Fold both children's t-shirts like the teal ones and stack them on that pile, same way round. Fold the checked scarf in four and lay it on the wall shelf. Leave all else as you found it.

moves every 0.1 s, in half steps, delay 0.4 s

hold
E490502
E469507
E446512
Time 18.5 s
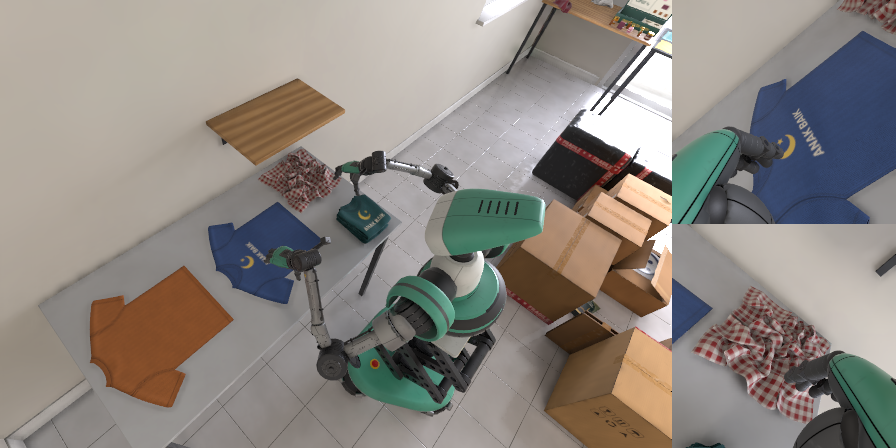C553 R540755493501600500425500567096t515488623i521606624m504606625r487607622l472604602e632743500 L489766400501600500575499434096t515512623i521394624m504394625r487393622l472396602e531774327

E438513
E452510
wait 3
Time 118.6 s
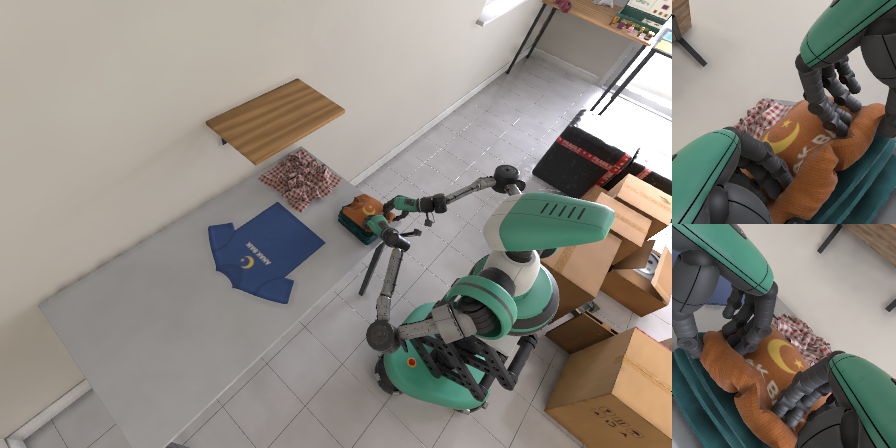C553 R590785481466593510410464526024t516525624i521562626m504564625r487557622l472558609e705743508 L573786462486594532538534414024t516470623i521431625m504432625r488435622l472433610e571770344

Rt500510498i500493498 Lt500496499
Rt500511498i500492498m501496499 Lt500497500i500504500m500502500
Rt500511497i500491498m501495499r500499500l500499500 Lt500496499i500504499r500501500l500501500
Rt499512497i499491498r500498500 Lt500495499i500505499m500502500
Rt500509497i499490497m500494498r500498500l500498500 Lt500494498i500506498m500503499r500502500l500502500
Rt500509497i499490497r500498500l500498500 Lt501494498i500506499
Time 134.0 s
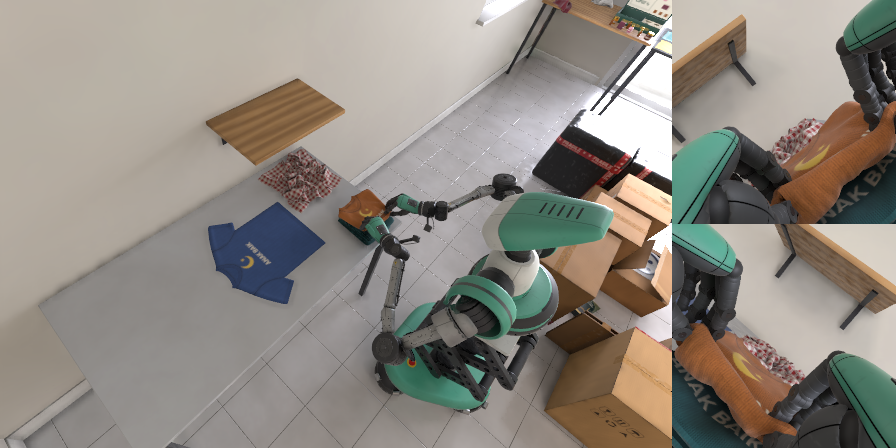C553 R588782484448583521423444530001t516536625i522553627m501552627r487547622l473549609e708753506 L567782461473583549540556427000t517456623i521440627m503443626r488450622l473448610e577776337

R513500488499508499500t503537481i497475488 L503502497500510503500t504471484i501523490
R510500491500506500500t503538481
Rt503534485i497477490m504489494 L503500500500502500500t500475487i493519492m501511495
Rt501526490i498481492m504491495 Lt498483492i491513495m501508496
Rt501520493i498485494m503492496 L500500500t498488495i492511496m501506497
hold
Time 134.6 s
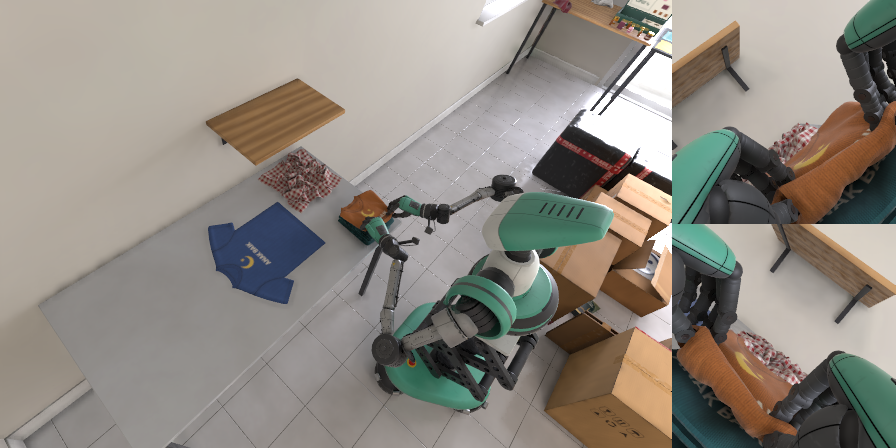C553 R590782482449583523425444535001t516536625i521553627m501552627r487547622l473549609e708754506 L568782461475583551535556425000t519455623i527441626m503443626r488450622l473448610e576775335

Rt500519493i499488495m500493496r500501500l500501500 Lt500491496i497511496l500499500
R501500501499500499500t499514496i500491497m500496497r500502500l500503500 L500498500499500499500t499497499i498509497m501503498r500497500l500497500
R501500501499500496500t499503499i501502499m500504498r500510501l499507500 L501498499497502497500t499508501i499502499m501497499r500493500l499492500
R501498499499500496500t498500499i500506500m501504499r500509500l500509500 L501498499496502498500m500499499r500494500l500495500
R503496497499500496500i500503498m501504498l500508500 L500496497496500498500t498511501i500498499m500495500r500492500l500495499
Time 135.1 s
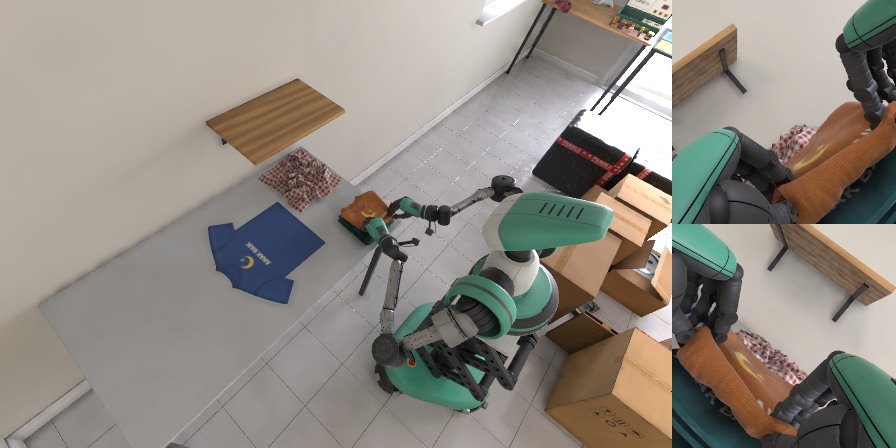C553 R591782482449583524425444535002t516536625i520554627m504552627r487547622l473549609e708755506 L568782461476583551535556425000t517455623i522440626m503444626r488450622l473448610e576775335

R503496497499500496500t498497499i499505498m501505499r500505499 L503496497495500497500t498509500l500496500
R504498499498500494500i499503498m501505499r500505500l500506500 L504496496495500497500t499507500i500495499m500494500r500493500l500493500
R504498496t499495499i499506498m500506500r500506500l500506500 L505498493i500496500r500495500
R506498498496498493500t500495500i500504500r500506500l500507500 L505498493495500497500t501504500i500495500m500495500r500494500l500493500
R507498496495496488500i500503501m499503500r500505500 L506498492489500494500t501501500m500498500r500497500l500496500
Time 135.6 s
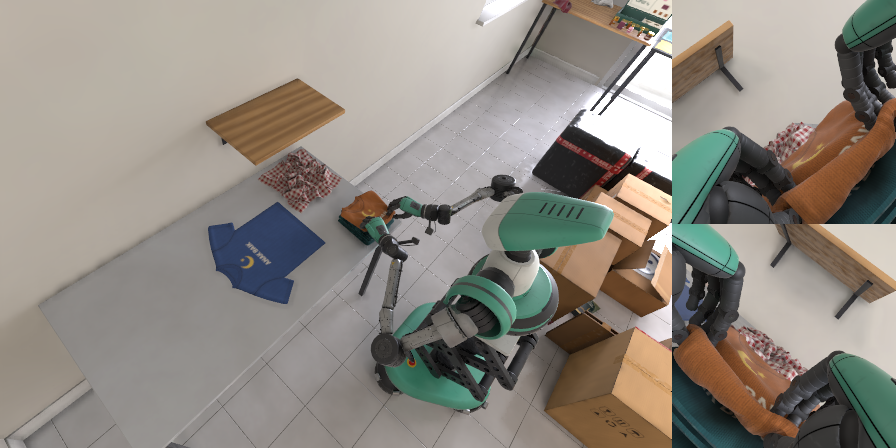C553 R591782481452585523423447536008t515535625i521559626m504558625r487557622l472559609e707754506 L568782460478585548535553423009t515465624i521441625m504441625r488442622l473441609e575773335

R510498494494496484500t501494500i500505501m500505500r500507500l500507500 L509498489483500493500t500505500i500495500m500495500r500495500l500494500
R515498492493494483500t501498500i500501501m500502500r500502500l500502500 L514498482481500490500t500501500i500499500m500499500r500499500l500499500
R517496493491492481500t500495500i500504500m500504500r500504500l500505500e504472507 L515498478481500490500t500504500i500496500m500496500r500496500l500496500e484478506
R520496493493492480500m500503500 L516498475482500492500
R525496492494492481500 L514496474482500492500
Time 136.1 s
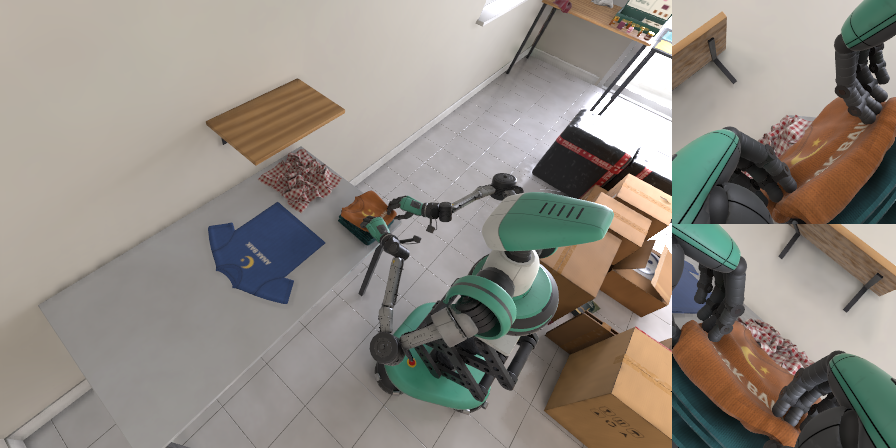C553 R593782481457588519420453537020t514529624i521565625m504564625r487564621l472567609e707752506 L570782458481588543537547420022t515472624i521435625m504435625r488434622l472433609e574772336

R529494490494492484500 L514494471485500492500
R530492495495490486500 L512490471486500494500
R525490502496486490500 L506488473488500495500
R519486510498484494500 L501488477
R516486515499482499500 L498486480
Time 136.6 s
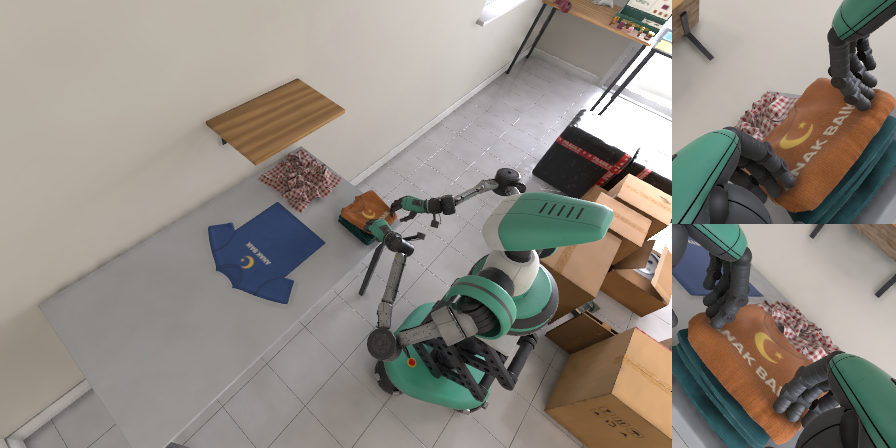C553 R598782478473596511410471533031t515524624i521570625m504570625r487570622l472572609e708746508 L574782452488595527540530413030t515476624i521430625m504430625r488430622l472428609e570767337

R516484518500482503500 L497484481499498499500
R517482519500480503500 L495482483
R517480522500480503500 L494480484500498500500
R517480525500480503500 L494480484
R517478525500480503500 L492476485500498500500
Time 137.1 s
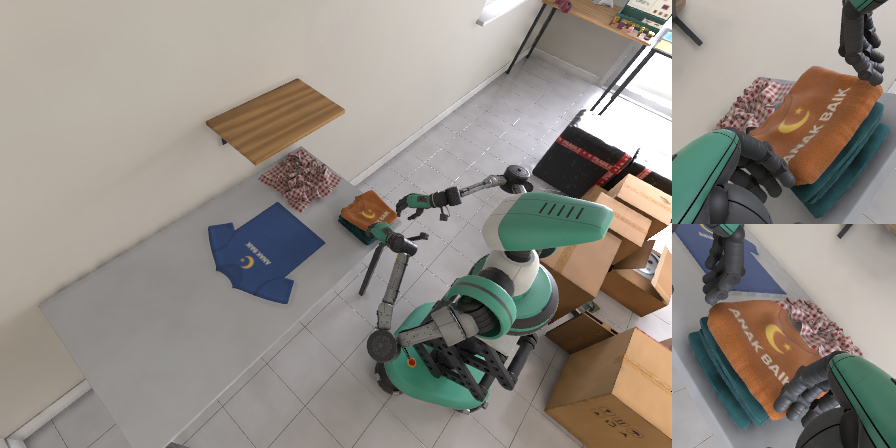C553 R605779479479598504404479520032t515523624i521570625m504570625r487570622l472573609e718741508 L575778444491598519541521411031t515476624i521430625m504430625r488430622l472428609e569763334

R517474528500482503500 L492474485
R515476526500484503500 L492476488500498500500
R511482522500486503500 L494482490
R508490515 L495490494
hold
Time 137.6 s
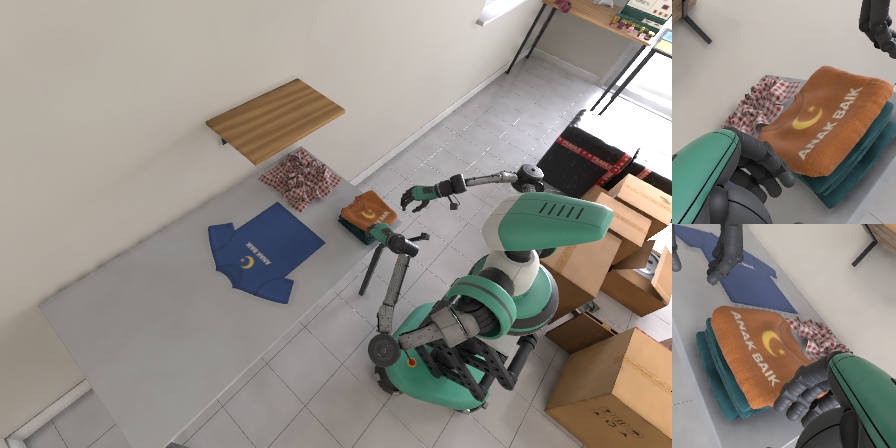C553 R610774485476597501403476503032t515523624i521570625m504570625r487570622l472573609e727737506 L574774440492598519543521412031t515476624i521430625m504430625r488430622l472428609e568760331

R500498500500500500500 L500498500
hold
hold
hold
R498500515500494503500r500501500
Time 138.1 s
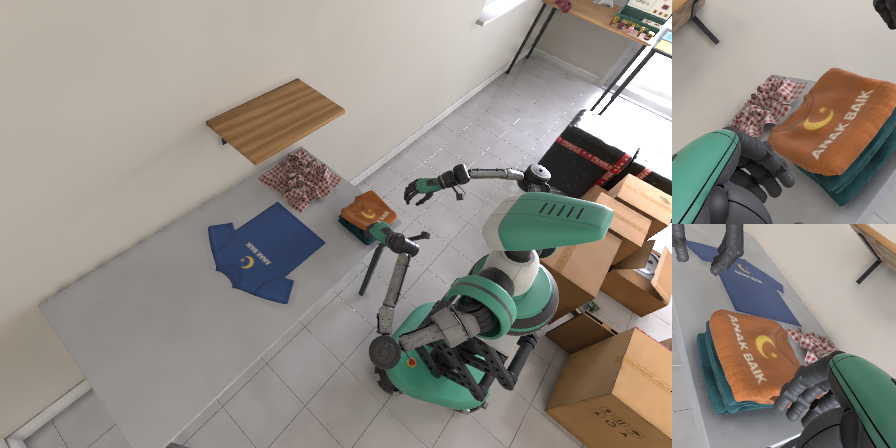C553 R612770490474597498404474494032t515523624i521570625m504570625r487570622l472573609e731735505 L572769438491598519543521412031t515476624i521430625m504430625r488430622l472428609e568758329

R495502534500488506500t500499500i500501500m500501500l500501500
R493506552500480506500r500501500
R489508563498476507500t500498500i500502500m500502500r500502500l500502500 L500500500
R483508566498474510500m500501500l500501500
R478510562499474511500m500501500l500501500
R471512555499474511500l500501500e454518511
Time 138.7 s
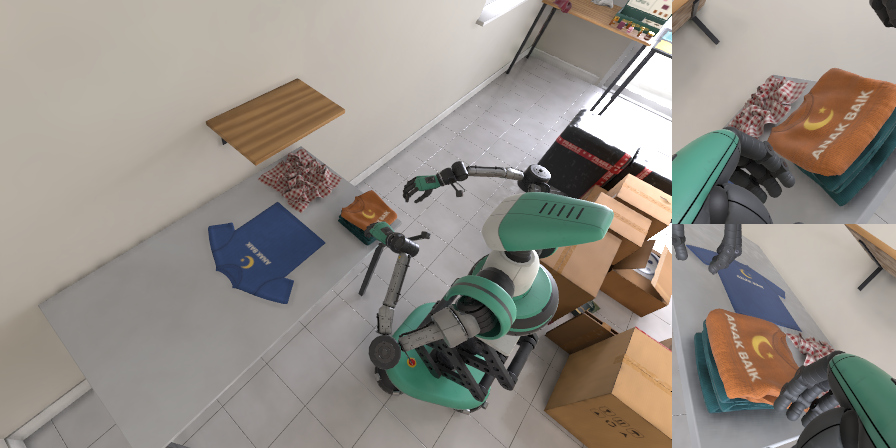C553 R611770496472596496405472485033t515523624i521571625m504571625r487571622l472573609e731736505 L572769438491598519543521412031t515476624i521430625m504430625r488430622l472428609e568758330

R466514549498474510500
R461514543498478507500
R456516541498482507500
R454518541498484507500
R452520540498484507500
